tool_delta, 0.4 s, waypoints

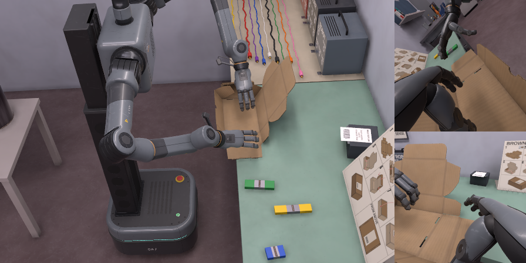R 54 1311 1300, 6 80 59, 100 -4 -5, 96, tips 16 -36 107, 32 128 107, 6 130 109, -20 130 105. L 100 1301 1518, 9 100 -1, -11 2 99, 76, tips 17 -1 124, 28 -93 124, 6 -93 124, -17 -93 121. Base. Camera 2181, -5 69 72, 100 7 0

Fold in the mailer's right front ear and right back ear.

R478518525490507508500t500500500i500500500m500501500r501499500 L532511489502505465520t500518496i502482496m500481497r499482497 B500500500
